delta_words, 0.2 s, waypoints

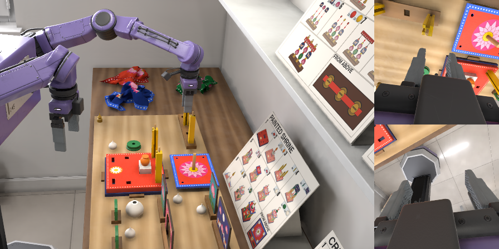R -281 671 1079, 0 100 0, -12 0 -99, 94. L 48 810 1557, 0 100 0, 15 0 -99, 38. Base. Camera 1012, 3 50 87, 100 -6 0

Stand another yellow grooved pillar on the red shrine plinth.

R right 0 tipaway 0 L right 27 down 11 away 26 tipaway 0 B501500500
